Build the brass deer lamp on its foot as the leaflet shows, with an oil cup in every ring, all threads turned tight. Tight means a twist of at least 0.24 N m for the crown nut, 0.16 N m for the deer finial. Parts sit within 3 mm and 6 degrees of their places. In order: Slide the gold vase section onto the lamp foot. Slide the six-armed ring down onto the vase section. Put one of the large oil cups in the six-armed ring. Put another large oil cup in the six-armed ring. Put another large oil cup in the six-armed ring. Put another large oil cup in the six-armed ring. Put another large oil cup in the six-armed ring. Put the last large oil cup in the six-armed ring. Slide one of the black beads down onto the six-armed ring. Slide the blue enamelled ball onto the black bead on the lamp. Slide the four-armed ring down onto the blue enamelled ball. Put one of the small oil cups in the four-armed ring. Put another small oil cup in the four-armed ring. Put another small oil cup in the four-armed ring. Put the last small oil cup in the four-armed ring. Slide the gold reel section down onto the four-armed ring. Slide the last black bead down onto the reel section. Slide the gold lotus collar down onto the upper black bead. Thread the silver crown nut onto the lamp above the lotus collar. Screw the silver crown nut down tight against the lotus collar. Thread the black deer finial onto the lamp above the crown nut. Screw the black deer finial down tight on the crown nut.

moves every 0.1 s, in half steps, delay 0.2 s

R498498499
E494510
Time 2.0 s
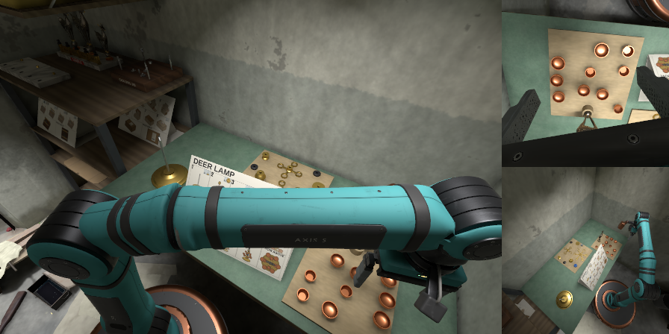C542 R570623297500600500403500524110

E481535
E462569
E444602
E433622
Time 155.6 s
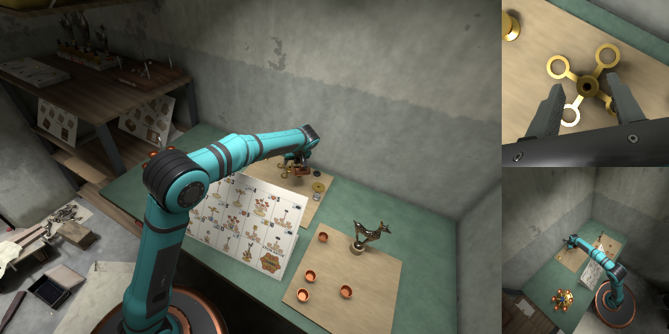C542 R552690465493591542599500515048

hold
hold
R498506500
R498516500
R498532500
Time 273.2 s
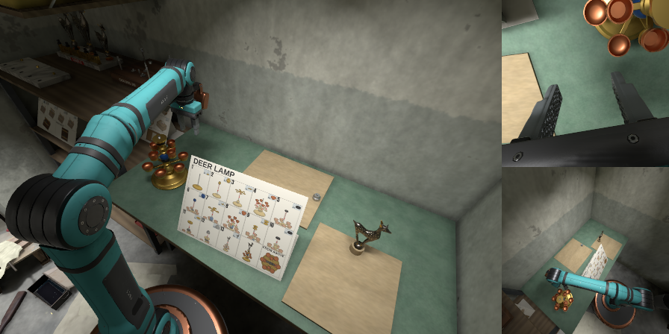C542 R449641452499600500408499539057

R632528484499456498496
R632530483499456498500
R631532480500454498500
R630536479502454498500
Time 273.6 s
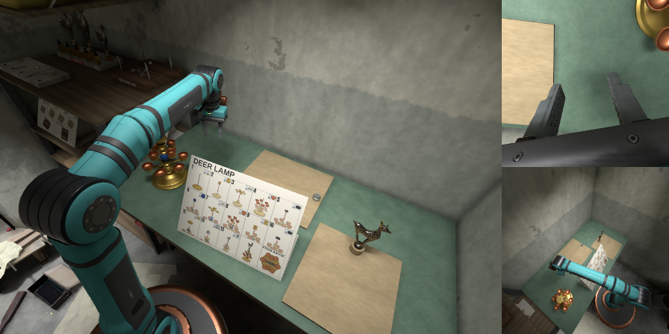C542 R469645450499600500402499518050

R627538476500454498500
R626538476500454498500
R626540474500454498500
R625540473500454498500
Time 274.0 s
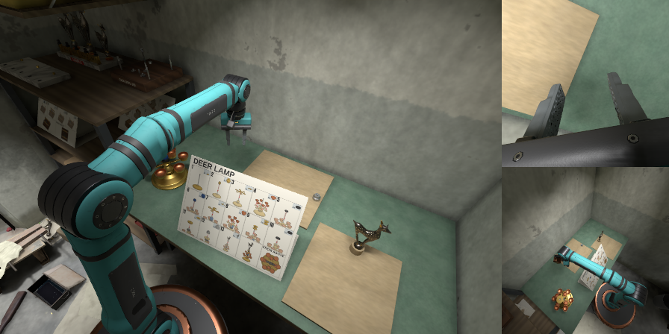C542 R495652446499600500401499487050

R623542469500454498500
R623544468501454498500
R620544467500456500500
R620546466498456499500
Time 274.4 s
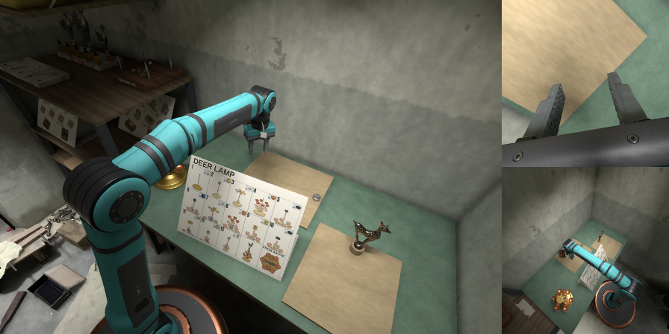C542 R514659442500600500407500463050

R618546465499458497500
R617548462499458497500
R615548459501460498500
R617552458500462500500
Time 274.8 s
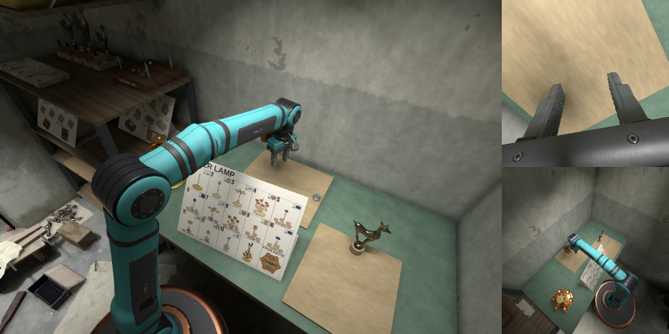C542 R538668435500600500422500437050

R613552457499464499500
R613554455499466499500
R607554455500468497500
R595554457500474497500
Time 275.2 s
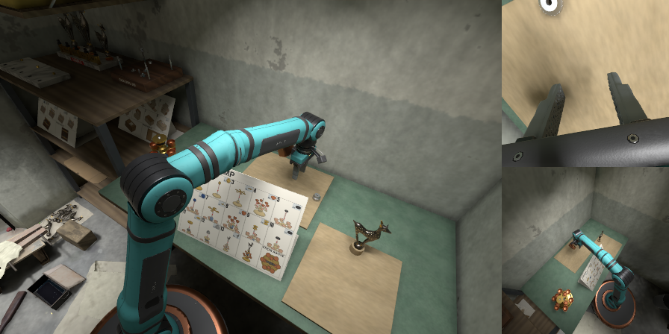C542 R559678428499600500439499421050

R580550464500480497500
R554540473499488498500
R534530482
R515516489
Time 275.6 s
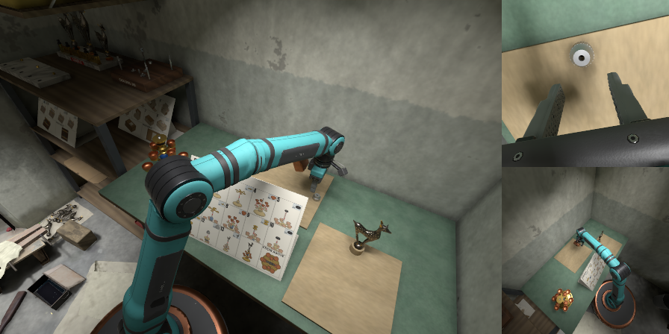C542 R574688422500600500450500413050

R504506495
hold
hold
hold
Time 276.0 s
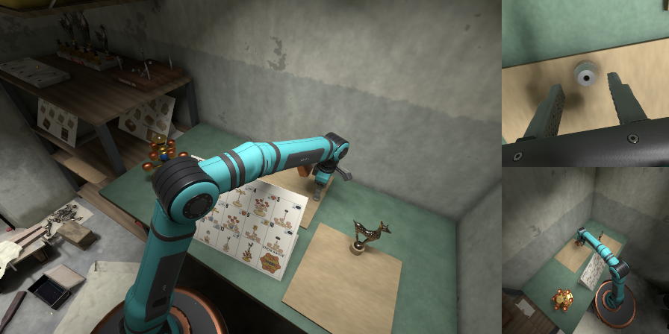C542 R576690421500600500451500413050

hold
hold
R495496498
hold
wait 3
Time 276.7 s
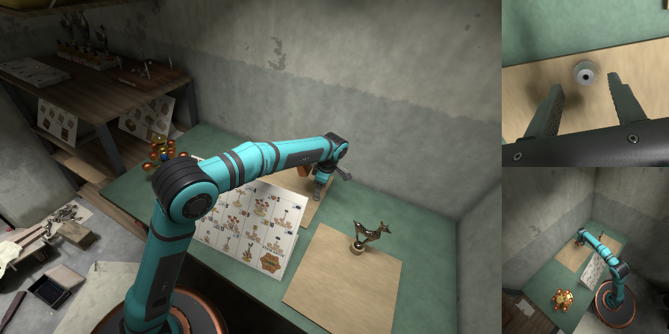C542 R576690421500600500451500413050

R499506498
R499518498
R499534498
R499542498
R497540499
R497532499
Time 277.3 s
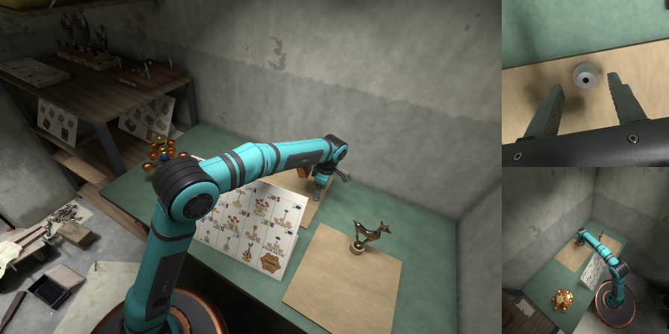C542 R576694421500600500451500413050

R497520499
R499512498
hold
hold
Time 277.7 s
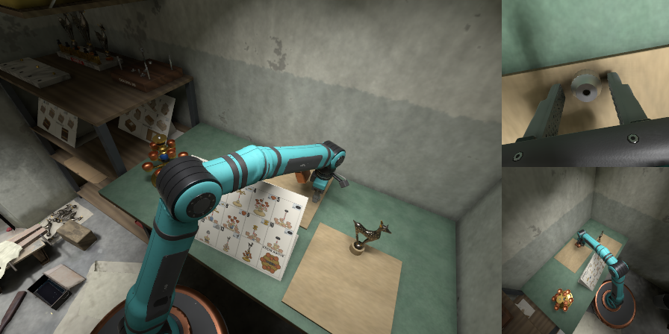C542 R576700421500600500451500413050

R497496499500500500471
hold
hold
hold
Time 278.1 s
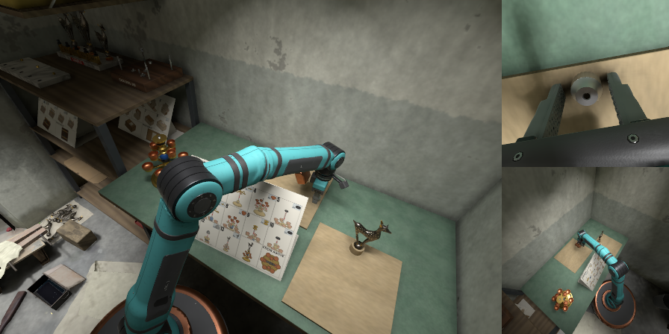C542 R576701421500600500451500413032

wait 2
R497490499
R495482498
R485464502502498499500
R470450503502494499500
R443432509500486500500
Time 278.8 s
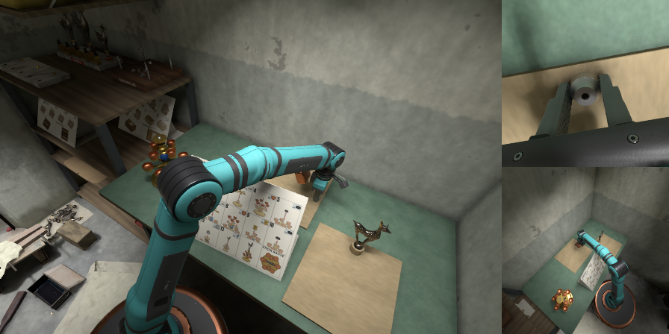C542 R576699421500600500451500413032

R418426513500478500500
R398424520500472500500
R388428520500468500500
R383434521501466502500
